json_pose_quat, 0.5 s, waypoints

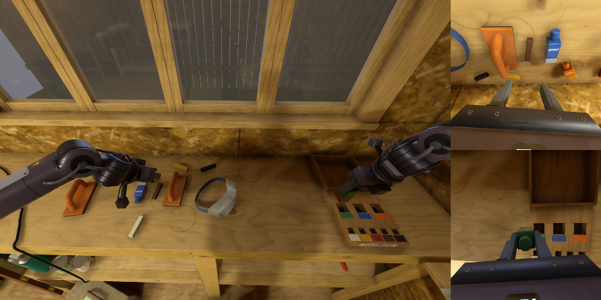R 471 -409 1158, 26 9 -96, 5 -100 -8, 32. L 547 277 1138, 58 -2 -82, 12 99 6, 56. Base. Head 0 43. Camera 138 -1 1646, 73 0 -68, 0 -100 0
{"right": {"position": [0.471, -0.409, 1.158], "rotation": [0.043, -0.990, -0.021, -0.131], "gripper": 0.032}, "left": {"position": [0.547, 0.277, 1.138], "rotation": [0.304, 0.066, 0.950, 0.011], "gripper": 0.056}, "base": [0.000, 0.000, 0.000], "head": [-0.001, 0.751]}

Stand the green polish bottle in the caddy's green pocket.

{"right": {"position": [0.473, -0.436, 1.117], "rotation": [-0.003, -0.991, 0.008, -0.131], "gripper": 0.027}, "left": {"position": [0.565, 0.342, 1.103], "rotation": [0.214, 0.003, 0.977, 0.011]}}
